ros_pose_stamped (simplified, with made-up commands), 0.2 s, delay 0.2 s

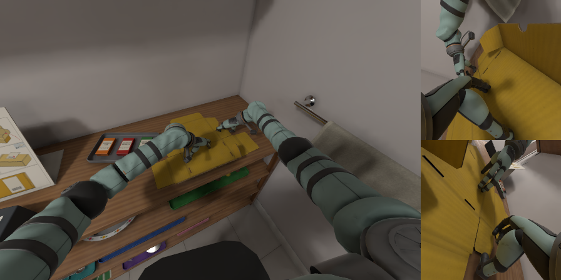R 649 -232 863, 31 9 -95, 15 98 14, 27, tips 12 12 91, 13 66 91, 5 37 62. L 539 -81 872, 16 4 -99, -37 93 -2, 81, tips 13 10 102, 18 -89 104, 4 -89 105. Base. Head -13 43. Camera 112 -20 1420, 66 -16 -74, -23 -97 2
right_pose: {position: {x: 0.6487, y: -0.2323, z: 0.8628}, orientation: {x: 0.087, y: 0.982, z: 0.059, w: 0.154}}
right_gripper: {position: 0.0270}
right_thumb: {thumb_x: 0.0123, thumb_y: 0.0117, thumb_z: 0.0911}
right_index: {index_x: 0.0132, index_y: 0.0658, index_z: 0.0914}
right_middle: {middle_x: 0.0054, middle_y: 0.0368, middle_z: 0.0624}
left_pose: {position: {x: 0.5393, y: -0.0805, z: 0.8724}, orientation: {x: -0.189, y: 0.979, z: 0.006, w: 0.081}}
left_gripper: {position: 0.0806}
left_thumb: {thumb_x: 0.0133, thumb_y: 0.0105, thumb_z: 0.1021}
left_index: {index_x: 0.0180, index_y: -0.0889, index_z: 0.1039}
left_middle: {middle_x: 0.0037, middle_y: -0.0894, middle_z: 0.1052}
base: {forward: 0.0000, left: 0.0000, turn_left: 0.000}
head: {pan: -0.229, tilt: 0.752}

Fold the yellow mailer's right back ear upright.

right_pose: {position: {x: 0.6479, y: -0.2262, z: 0.8810}, orientation: {x: 0.088, y: 0.982, z: 0.060, w: 0.153}}
right_gripper: {position: 0.0240}
right_thumb: {thumb_x: 0.0168, thumb_y: 0.0144, thumb_z: 0.0905}
right_index: {index_x: 0.0130, index_y: 0.0659, index_z: 0.0915}
right_middle: {middle_x: 0.0054, middle_y: 0.0369, middle_z: 0.0628}
left_pose: {position: {x: 0.5392, y: -0.0794, z: 0.8637}, orientation: {x: -0.191, y: 0.978, z: 0.008, w: 0.079}}
left_gripper: {position: 0.0719}
left_thumb: {thumb_x: 0.0169, thumb_y: 0.0049, thumb_z: 0.1028}
left_index: {index_x: 0.0180, index_y: -0.0888, index_z: 0.1040}
left_middle: {middle_x: 0.0040, middle_y: -0.0820, middle_z: 0.1070}
base: {forward: 0.0000, left: 0.0001, turn_left: 0.000}
